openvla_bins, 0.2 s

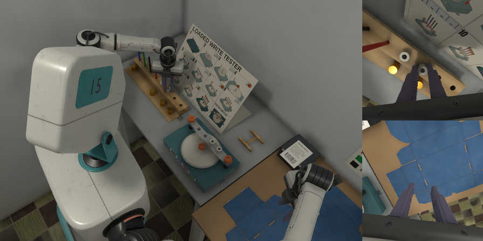R 327 283 970, -2 55 84, 11 83 -54, 40. L -60 -150 1441, -3 56 83, 99 14 -6, 21. Base. Camera 1997, 2 -56 -83

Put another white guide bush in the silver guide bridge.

128 128 128 128 128 128 79 129 117 110 128 128 128 0 128 128 128
